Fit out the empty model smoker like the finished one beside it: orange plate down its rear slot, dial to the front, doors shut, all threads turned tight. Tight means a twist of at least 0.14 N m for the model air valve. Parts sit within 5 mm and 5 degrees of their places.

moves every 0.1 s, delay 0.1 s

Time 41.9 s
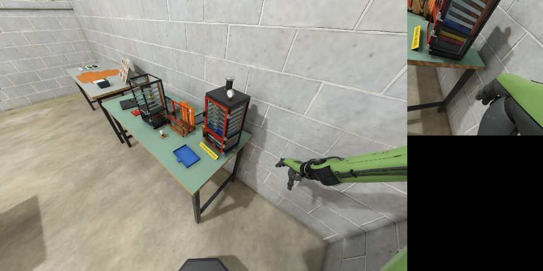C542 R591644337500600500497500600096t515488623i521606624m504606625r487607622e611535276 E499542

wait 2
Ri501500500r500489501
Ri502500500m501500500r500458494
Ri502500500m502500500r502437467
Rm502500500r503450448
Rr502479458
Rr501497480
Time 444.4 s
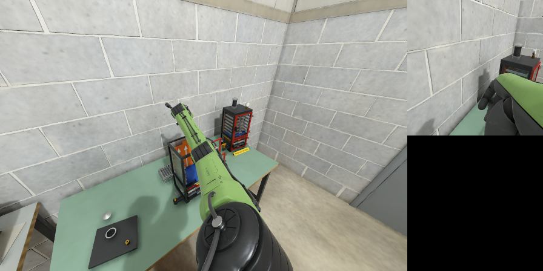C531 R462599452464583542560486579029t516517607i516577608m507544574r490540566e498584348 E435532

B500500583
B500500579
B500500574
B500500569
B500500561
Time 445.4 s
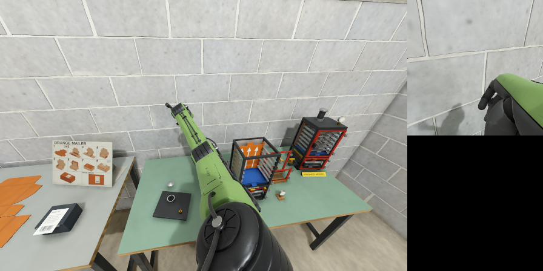C531 R462598452464583543560486579029t516517607i516577608m507544574r490540566e499584349 E435532

R502500501500500500500
hold
hold
hold
hold
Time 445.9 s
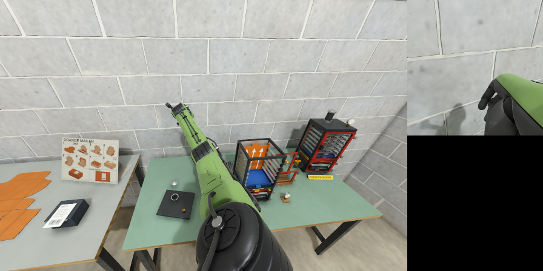C531 R462599452464583543560486578029t516517607i516577608m507544574r490540566e498584349 E435532

hold
B506500500
B518500500
B533500500
B546500500
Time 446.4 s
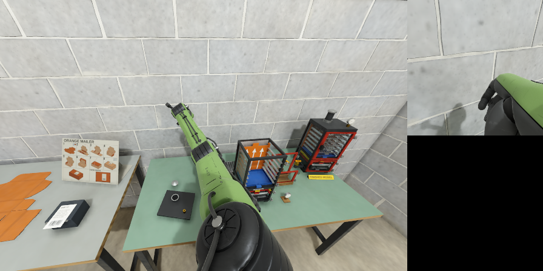C531 R462598452464583543560486579029t516517607i516577608m507544574r490540566e497584349 E435532

B556500500
B562500500
B565500500
B565500499
B561500499
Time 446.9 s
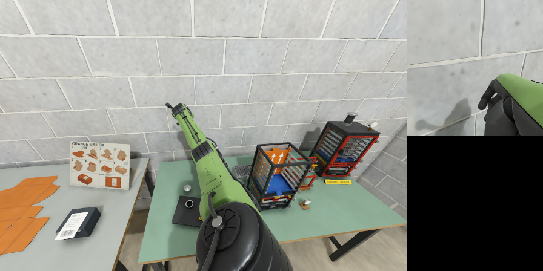C531 R462599452464583543560486579029t516517607i516577608m507544574r490540566e498584349 E435532

B553500499
B542500500
B529500500
B515500500
B504500495
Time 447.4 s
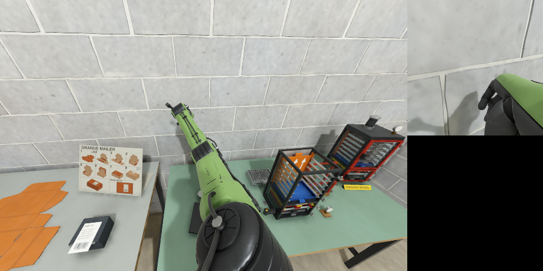C531 R463599452465583542560486579029t516517607i516577608m507544574r490540566e500584348 E435532

B499500484
B499500468
R503500501 B500500453
B500500440
R502500501500500500500 B500500431
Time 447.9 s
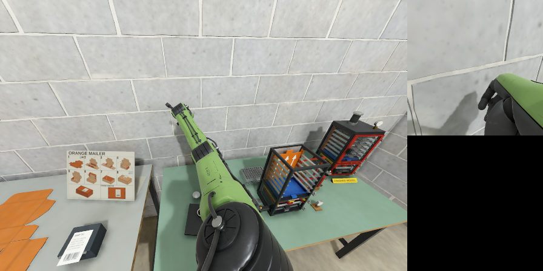C531 R463598452465583543560485578029t516517607i516577608m507544574r490540566e499584349 E435532

B500500425
B500500422
B500500423
R500500500 B500500427
B500500435
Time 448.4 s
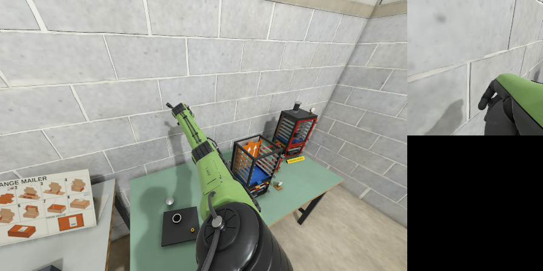C531 R463598452465583543560485578029t516517607i516577608m507544574r490540566e499584349 E435532

R499500499 B500500445
B500500459
R498499498 B500500474
R497499498 B500500488
R497500498
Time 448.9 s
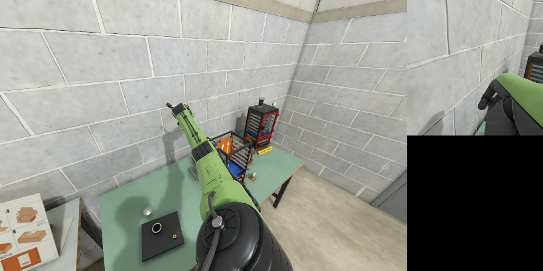C531 R463598452464583543560486578029t516517607i516577608m507544574r490540566e498584349 E435532

hold
hold
hold
hold
R500501500
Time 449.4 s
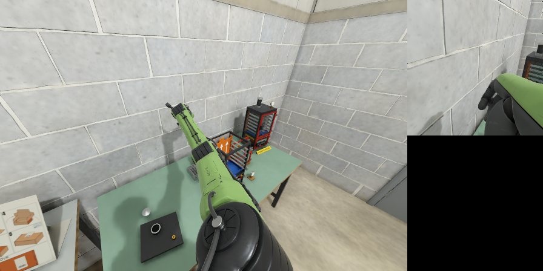C531 R463599452465583543560485578029t516517607i516577608m507544574r490540566e498584349 E435532

R499504500e500504500
R499509499e500510500
R500514499e500515500
R500519500e500519500
R500523500e500521500
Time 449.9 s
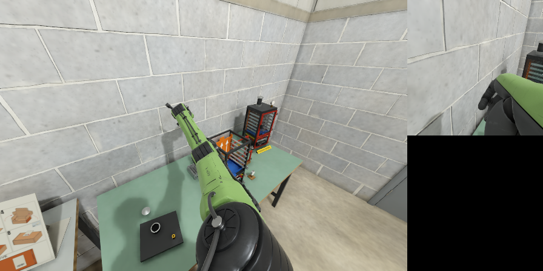C531 R462599452465583543560485578029t516517607i516577608m507544574r490540566e499584349 E435532

R500525500e500523500
R500525500e500524500
R500525500e500524500
R500523499e500523500
R500522499e500522500
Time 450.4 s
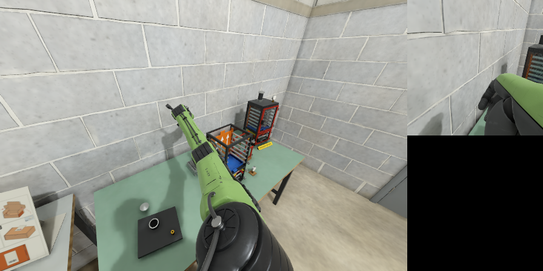C531 R463600452465583543560485578029t516517607i516577608m507544574r490540566e499585348 E435532

R500520499e500521500
R500519500e500520500
R500520500e500521500
R500521500e500522500
R500522500e500523500
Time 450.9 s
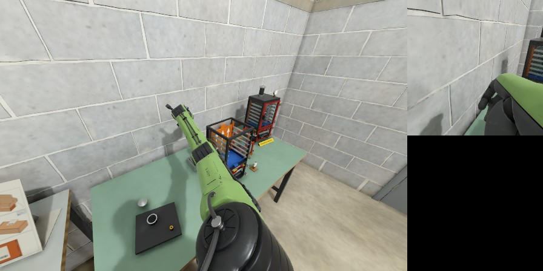C531 R463600452465583543560485578029t516517607i516577608m507544574r490540566e499585348 E435532

R500522500e500523500
R500523499e500523500
R500522499e500522500
R500522500e500521500
R500520500e499521500
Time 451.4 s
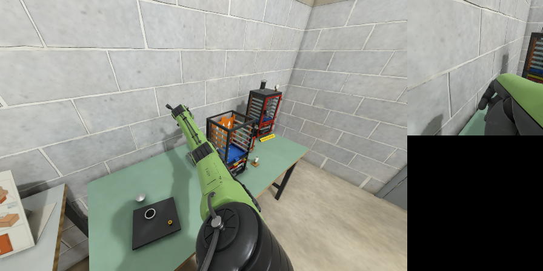C531 R463600452465583543560485578029t516517607i516577608m507544574r490540566e499585348 E435532

R499521500e500522500
R499521499e500522500
R500522499e500522500
R500521500e500522500
R500523500e500523500
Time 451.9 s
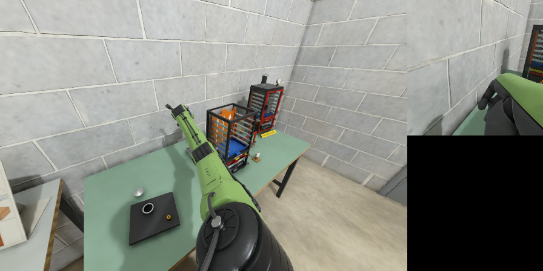C531 R462600452465583543560485578029t516517607i516577608m507544574r490540566e499585348 E435532

R500522500e500522500
R500521500e500521500
R500517500e500520500
R500513499e499517501
R500507499e500511501
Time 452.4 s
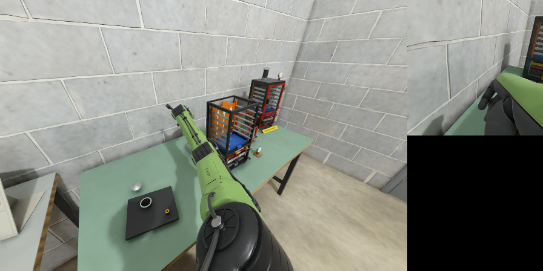C531 R463600452465583543560485578029t516517607i516577608m507544574r490540566e499584348 E435532

hold
R500500500
hold
hold
hold
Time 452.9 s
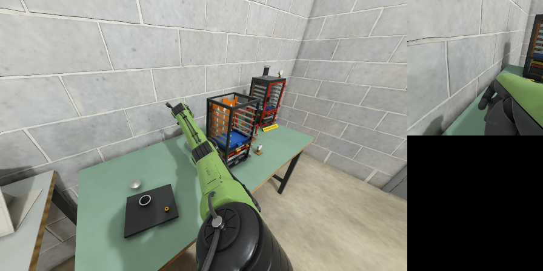C531 R463598452464583543560485578029t516517607i516577608m507544574r490540566e499584349 E435532

R507508498497502498500
R516516496494504496500
R525524493490507494500
R531528490487508493500
R535530487485509492500
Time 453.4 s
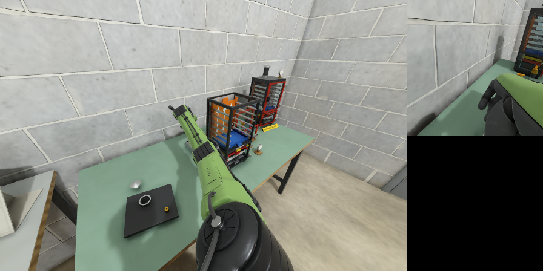C531 R470606450472589536565490575029t516517607i516577608m507544574r490540566e500584349 E435532

R537529484485510491500
R537527482485510491500
R537525481486510492500
R535522480486510492500
R533519479487509492500
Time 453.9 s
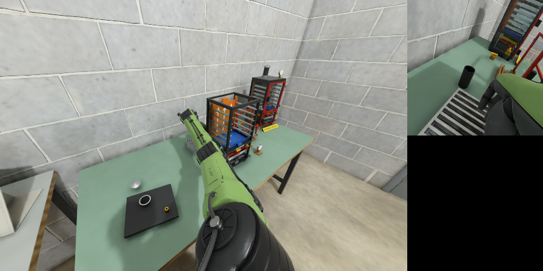C531 R489620441490598515576497565029t516517607i516577608m507544574r490540566e503584349 E435532

R526514483489507494500
R518509487492505496500
R509505492495503498500
R504502496
hold
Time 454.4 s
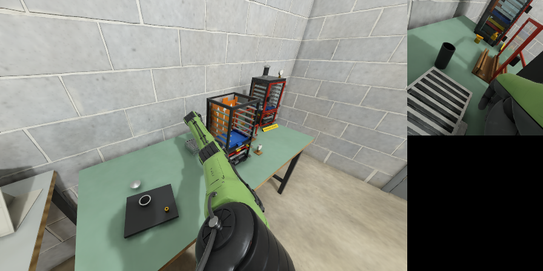C531 R499626434499600501582500557029t516517607i516577608m507544574r490540566e505585349 E435532

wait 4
R501500500
hold
hold
hold
R499507500501500500500
R499514501
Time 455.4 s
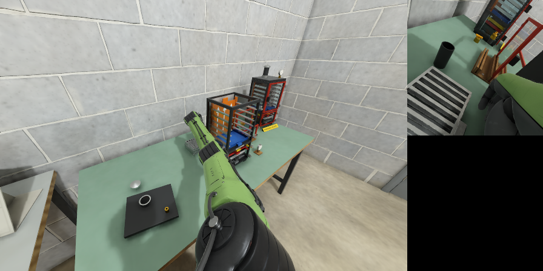C531 R500626434499600501582500557029t516517607i516577608m507544574r490540566e505584349 E435532

R498520502501500501500
R498520502501500501500
R499520501
R500518500501500500500
R500511500501500500500
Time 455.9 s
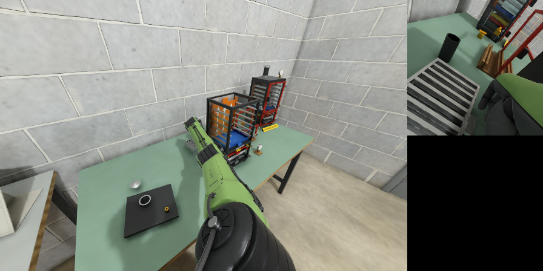C531 R499635435498600502582500557029t516517607i516577608m507544574r490540566e504587348 E435532

R499504500
hold
hold
Rt500505500i500495500
hold
Ri501495500
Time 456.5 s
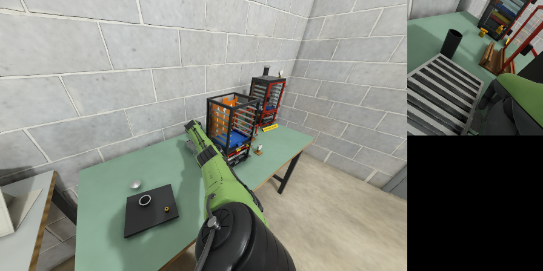C531 R499638435498600503582499557028t516517607i516576608m507544574r490540566e504588348 E435532

Rt501503500i501495500
Ri501495500
Ri500495500
Rt500503500i500497500
Rt500504500i500501500
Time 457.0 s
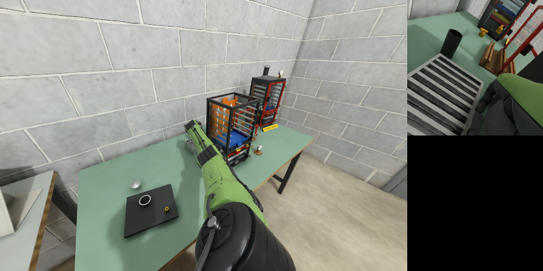C531 R499638435498600503582500557018t517523607i517567608m507544574r490540566e504588348 E435532

Rt500501500i500499500
R500500500t500505498i501493497m500500499r500500499
Rt501511496i503486494m500500497r500500497
Rt501516493i503483491
Rm500500497r500500497
Rt502517493i503482491m500500497r500500497
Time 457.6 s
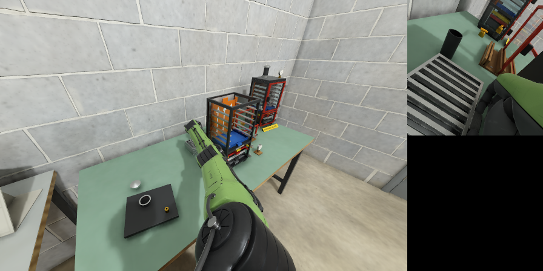C531 R499638435498600503582500557015t517525607i518566608m507544572r490540563e504588348 E435532

Rt502517493m500500497
Rm500500497r500500497
hold
Rm500500498r500497499
hold
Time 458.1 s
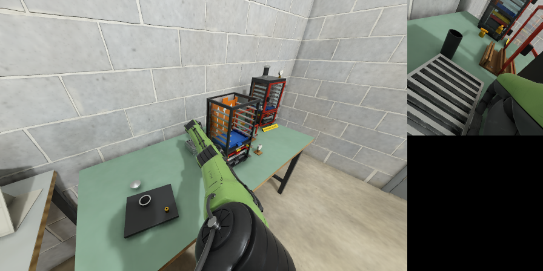C531 R499638435498600503582500557015t517525607i517566608m507544567r490540559e504588348 E435532

hold
hold
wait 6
R499492502501500501500
R498484503
R497477504502500501500
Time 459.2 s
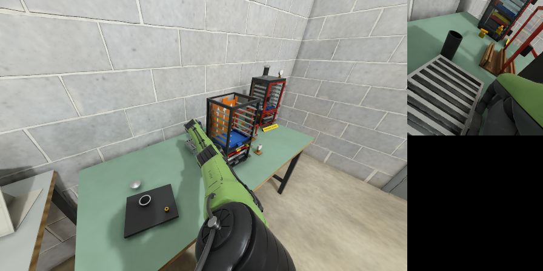C531 R499636436497600504582500557015t517525607i517566608m507544566r490538559e504588348 E435532

R497476503502501501500
R497475504503501502500
R496476506504500503500
R494475509506500504500
R492473510507500505500
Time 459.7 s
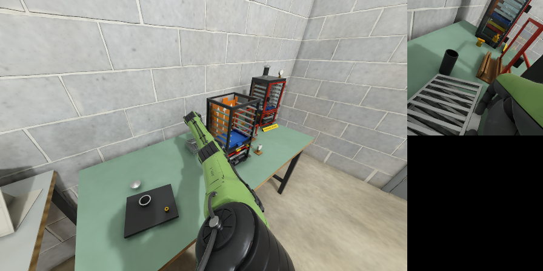C531 R497624438494599509582500557015t518525608i518565608m507544566r490538559e505584349 E435532

R492472511508500505500
R492471511508500505500
R494468509508500505500
R495466507507500505500
R496469505506500504500
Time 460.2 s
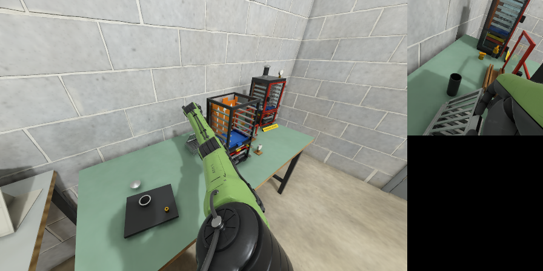C531 R493609444485596522582500557015t518525608i518565608m507544566r490538559e505580350 E435532

R497476503504500503500
R499487501
R500495500
R500499500501500500500
hold
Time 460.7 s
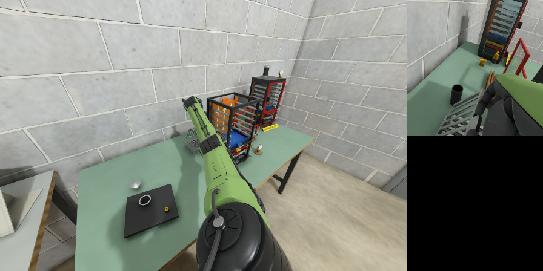C531 R492601445482595526582500557015t518525608i518565608m507544566r490538559e506578351 E435532

hold
E502500
E518495
E548486
E582476
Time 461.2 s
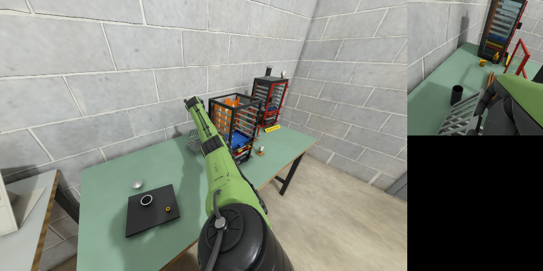C531 R499601445483595528584499554015t518525608i518565608m507544566r490538559e510578350 E437531

E608468
E617466
E606469
E577477
hold
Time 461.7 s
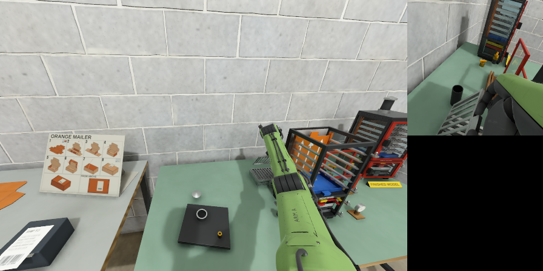C522 R607605415499595532600499505015t518525608i518565608m507544566r490538559e569582327 E466522

hold
hold
hold
hold
hold
R498498500500499501500
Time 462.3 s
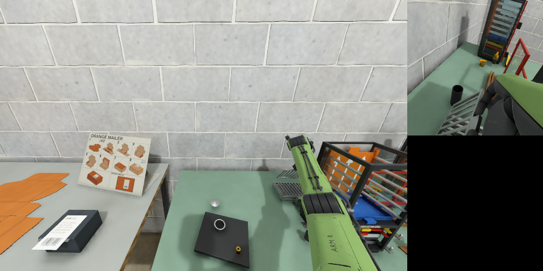C520 R626606402502595532600499495015t518525608i518565608m507544566r490538559e580582319 E472521

R491493504500497502500
R481486508499493504500
R469476512499489505500
R462469514499486506500
R460463514500484507500
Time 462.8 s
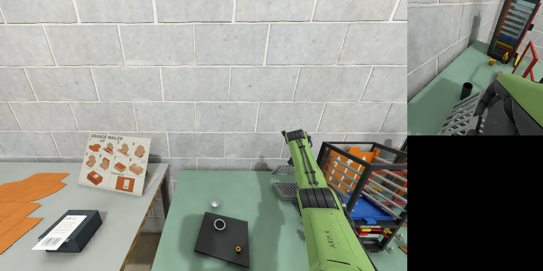C520 R617599406493595531600505506015t518525608i518565608m507544566r490538559e577580322 E472521

R461460513500483506500
R462458510501483505500
R463457508502484505500
R465454505502484504500
R467453503503483503500
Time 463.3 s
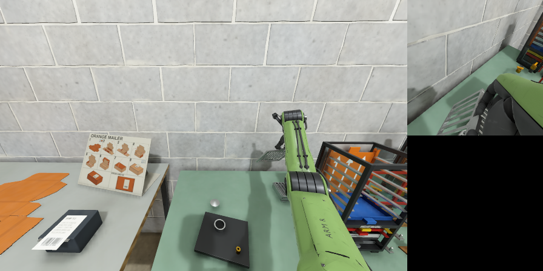C520 R597579411475593527593515534015t518525608i518565608m507544566r490538559e568570328 E472521

R469452500503483502500
R470451497503483502500
R471450495504483501500
R473449493505483501500
R475449490505484500500
